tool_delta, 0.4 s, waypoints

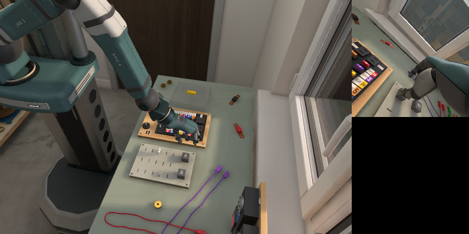R 38 739 567, 8 100 -2, 97 -9 -22, 25, tips 14 19 125, 15 74 125, 6 43 74. Base. Camera 1533, 0 73 68, 100 1 0

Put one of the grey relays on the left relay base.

R500500500500500500500t500500500i500500500m500500500 B530500500
